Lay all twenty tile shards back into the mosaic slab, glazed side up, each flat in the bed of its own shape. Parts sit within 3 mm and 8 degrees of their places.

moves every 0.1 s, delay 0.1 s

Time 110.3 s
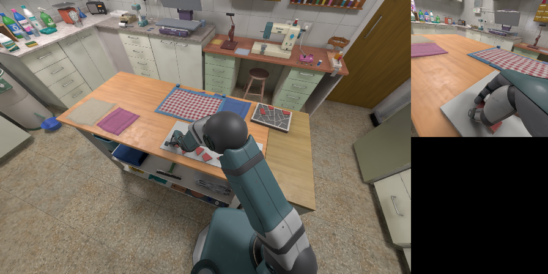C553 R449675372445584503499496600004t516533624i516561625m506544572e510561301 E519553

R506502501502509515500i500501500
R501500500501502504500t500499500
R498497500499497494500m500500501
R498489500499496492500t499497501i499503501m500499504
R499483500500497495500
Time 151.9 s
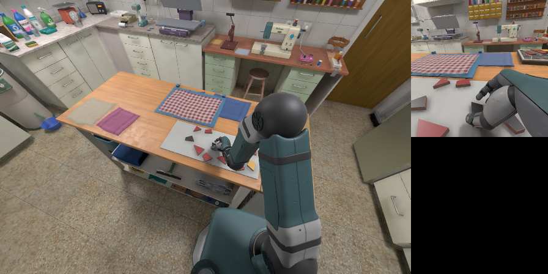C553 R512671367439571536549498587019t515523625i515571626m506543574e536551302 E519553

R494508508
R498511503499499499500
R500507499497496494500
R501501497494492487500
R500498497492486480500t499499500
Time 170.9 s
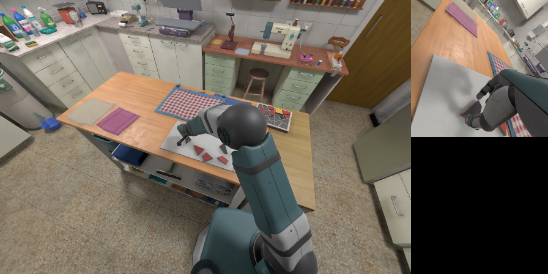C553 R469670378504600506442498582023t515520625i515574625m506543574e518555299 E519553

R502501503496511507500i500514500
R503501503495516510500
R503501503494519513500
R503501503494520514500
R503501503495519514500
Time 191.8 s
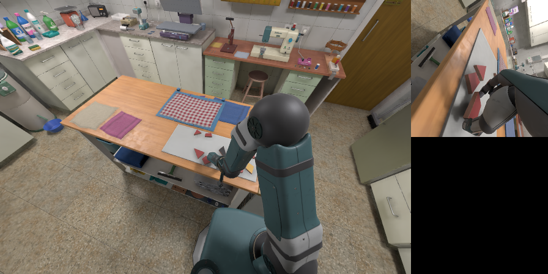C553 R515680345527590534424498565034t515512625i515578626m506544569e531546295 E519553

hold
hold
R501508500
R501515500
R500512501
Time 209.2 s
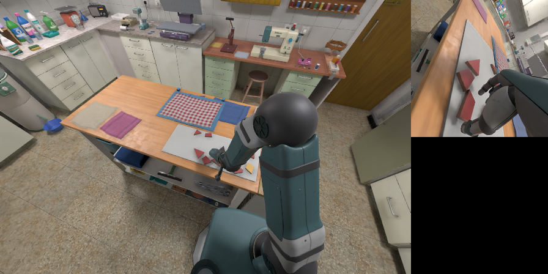C553 R516680347522596520437498578042t515507625i515586625m506543574e533544294 E519553

R501508500500501500500t500504500i500495500
R501514500
R500511501t500504500i500495500
R500504500500500500500t500503500i500495500
Rt500503500i500495500
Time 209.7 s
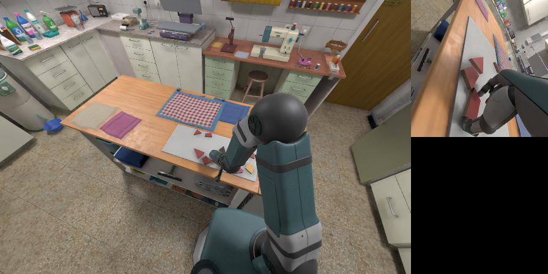C553 R516684347522596520437498578036t515511625i515580625m506543574e532547297 E519553

Rt500503500i500495500
Rt500504500i499495500
Ri500495500
Rt501501500i500498500
R500500500500501501500t501503499i501496499m500500498
R501500501498506504500m500500497
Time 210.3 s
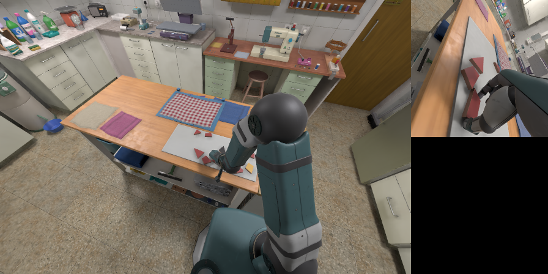C553 R516684347522596520437498578031t514513625i515575626m506543574e532547298 E519553

R503500501495511507500t500506499i500495499m500500497
R506499500493517511500t501505500m500500497
R508499500493522514500m500500497
R509500500493524515500
R508500500494524515500
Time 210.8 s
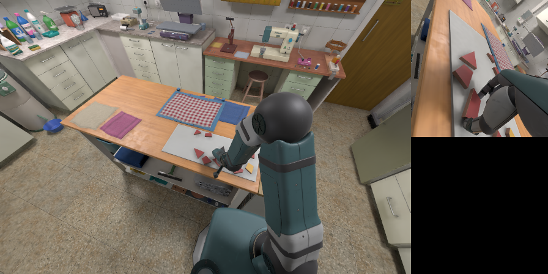C553 R518684347509599507459497591030t515513624i515574625m506544570e534547297 E519553

R506500500497519513500
R503499499499514510500
R502494499499508505500
R501488500
R501486500500500500500
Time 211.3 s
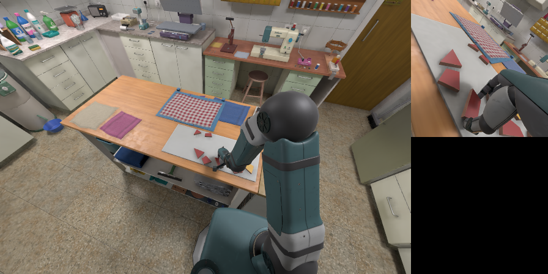C553 R519683346489599501490498599030t515514624i515574625m506543569e537546297 E519553

R500487500
R500492500
Rt499505500i501496500
hold
hold
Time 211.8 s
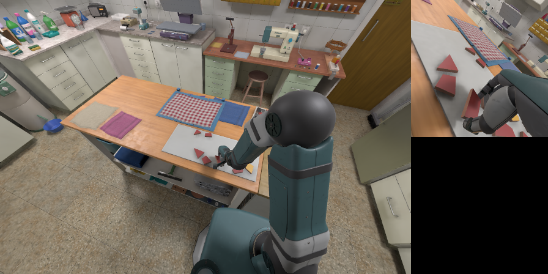C553 R520678346489599501490498599030t515514624i515574625m506543569e538542292 E519553

R506492507501501500500
R514485516501503499500
R524482528502505498500
R534483538502507498500
R540486545503508498500
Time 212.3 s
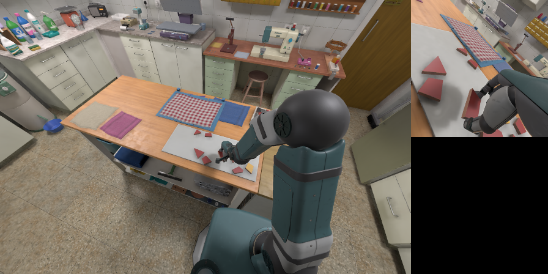C553 R525673353491600503494496600030t514514624i515574626m506543569e541541290 E519553

R544490548503507497500
R546494550503507496500
R546496550503506496500
R546498550504505496500
R546499549504505496500
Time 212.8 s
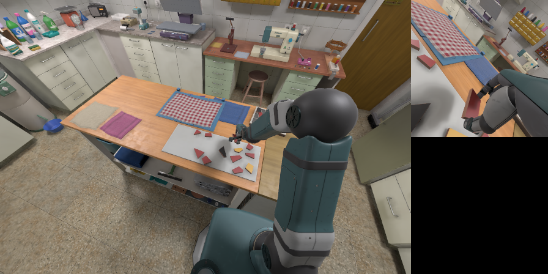C553 R545668377496600508506492600030t514514624i515574626m506543569e550545297 E519553

R546500549503505496500
R546501550503504496500
R546501550503503496500
R545501550504503496500
R545501549504502495500
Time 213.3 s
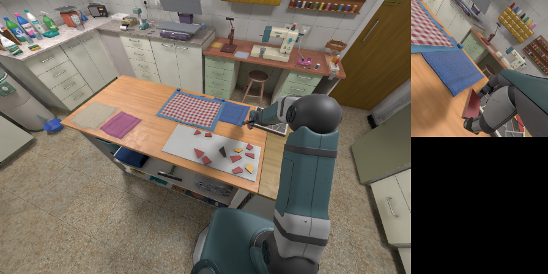C553 R572668406504599513514487598030t514514624i515574626m506543569e560557309 E519553

R545503550503502495500
R544506550503502495500
R543508548504501495500
R539510543503501496500
R532511537503501496500
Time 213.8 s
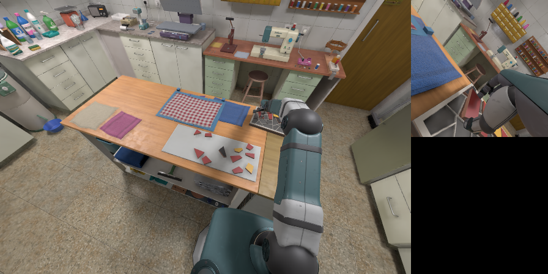C553 R594669431511598517515482597030t514514624i515574626m506543569e569580321 E519553

R524512527t501504499
R515511518502500498500
R507507509
hold
hold
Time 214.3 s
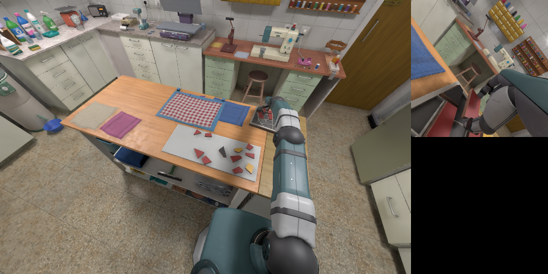C553 R607675446516597520515478596030t514514624i515574626m506543569e574605326 E519553

hold
R499507500t501504500
R499513501t501503500i500496499
R499510501501501501500i500497499m500500501
Rt500503500
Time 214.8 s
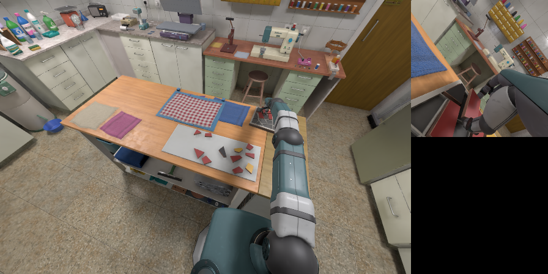C553 R607678447516597520515477596030t515514624i515574625m506543569e574608326 E519553

R500500499500500500500i500498500
R500500499m500500501
Rt500502500
R500500500t500501500i500499500
R500499500t500499500i500501500m500500499
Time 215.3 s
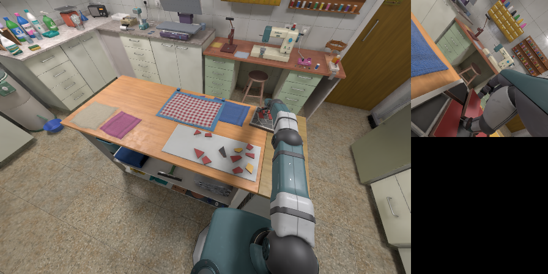C553 R607679446516597520516477596030t515514624i515574625m506543570e574608326 E519553

R500494500t500496500i500503500
R500489500
R500486499t500499500i500504500m500500502
R500486500t500502500i500504500m500500503
R500491500m500500504
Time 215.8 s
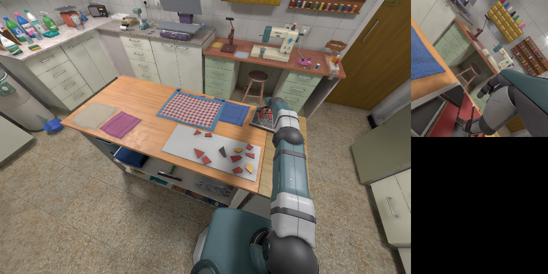C553 R607676446516597520516477596035t515510624i515577625m506543569e574605326 E519553

R500497500
Rm500500502
hold
R499500499t500499500i500502500
R492499492499499500500
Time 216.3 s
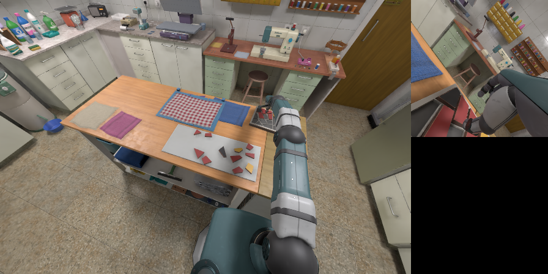C553 R607673446516597520516477596035t515512624i515581625m506543574e574603326 E519553

R483497483498497499500
R472495472498496499500
R463496464497495499500
R458497458496493499500
R456498456495493498500
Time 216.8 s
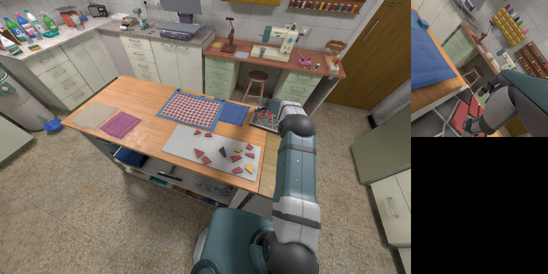C553 R596671435516597519510479597036t515512624i515582625m506543574e569583322 E519553

R455499455495492499500
R454500455496492499500
R454500455496491498500
R454500456495491498500
R454500456495491499500
